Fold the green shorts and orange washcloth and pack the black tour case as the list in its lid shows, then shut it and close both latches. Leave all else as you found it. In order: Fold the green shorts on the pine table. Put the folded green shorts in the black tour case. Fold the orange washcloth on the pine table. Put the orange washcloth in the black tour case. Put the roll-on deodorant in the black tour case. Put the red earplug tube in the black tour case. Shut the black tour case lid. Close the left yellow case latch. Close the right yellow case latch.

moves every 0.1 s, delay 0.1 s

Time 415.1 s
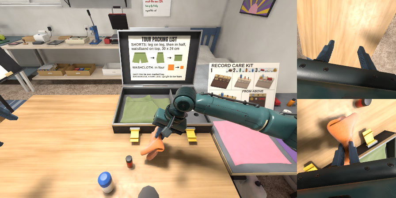C538 R512614331469595507407468518012e597565297 L405571305500594534501534406060e367538225 E500538

R499495501
hold
hold
hold
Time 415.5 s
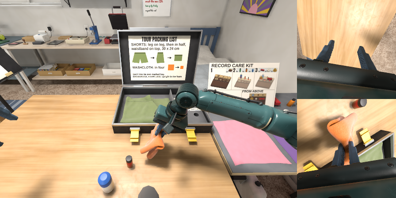C538 R511611331467594507408466518012e598564297 L405571305500594534501534406060e367538225 E500538

hold
hold
hold
hold
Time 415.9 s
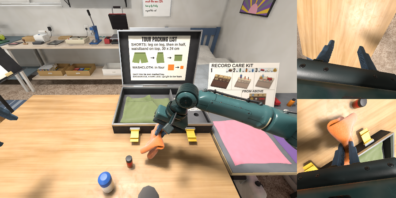C538 R511611331467594507408466518012e598564297 L405571305500594534501534406060e367538225 E500538

hold
hold
hold
hold
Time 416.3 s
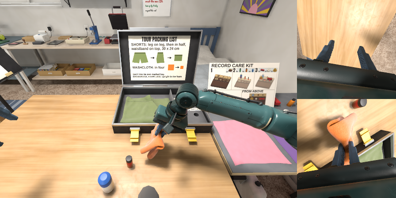C538 R511611331467594507408466518012e598564297 L405571305500594534501534406060e367538225 E500538

hold
hold
hold
hold
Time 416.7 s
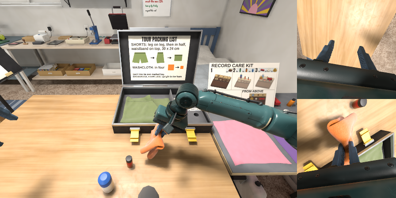C538 R511611331467594507408466518012e598564297 L405571305500594534501534406060e367538225 E500538

hold
R500499500
R502496500501502501500
R505491500501505501500
R509485501501509502500
R511480502500512502500
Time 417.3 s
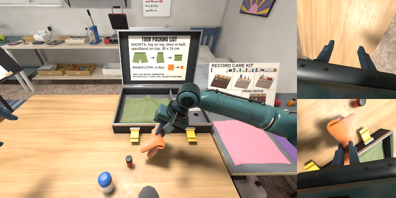C538 R512609331467594508408466521012e599563297 L405571305500594534501534406060e367538225 E500538

R513479502500514502500
R513480503500514502500
R513482505501514502500
R513484506501514502500
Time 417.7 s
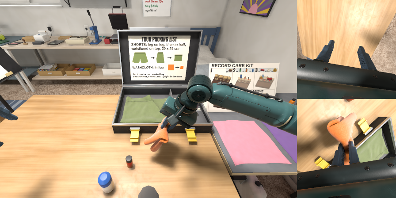C538 R518601332467593516415463537012e604560294 L405571305500594534501534406060e367538225 E500538

R514486506501514502500
R514488507500514502500
R515490508500514502500
R515492508501514502500e508493494
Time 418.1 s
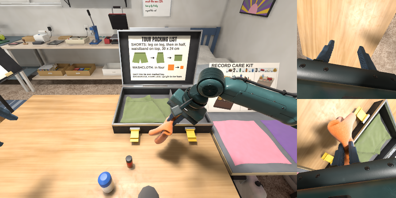C538 R523594335468592523425461553012e608558292 L405571305500594534501534406060e367538225 E500538

R516495509502514502500
R516496511503514502500
R517496514503514502500
R518496516503514502500
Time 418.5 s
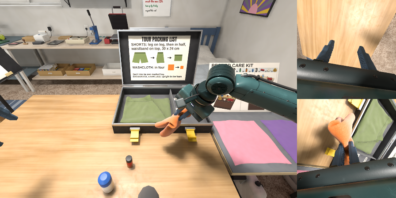C538 R530592339471590532438457565012e612556289 L405571305500594534501534406060e367538225 E500538

R520497519504514502500
R520497520504514502500
R520497522503514502500
R519497523503514503500
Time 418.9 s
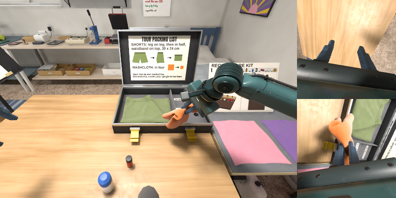C538 R538590346476588542453452574012e614555286 L405571305500594534501534406060e367538225 E500538

R519498524504514503500
R518498525504513502500
R516498526504513502500
R514498526503514502500
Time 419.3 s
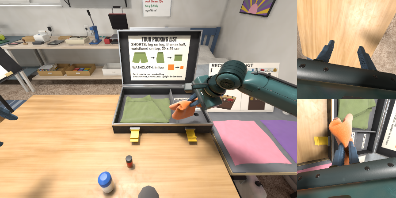C538 R546589356482585550469447579011e615556285 L405571305500594534501534406060e367538225 E500538

R512499525504513502500
R511499526504511501500
R509500527504508501500
R508500528505506501500
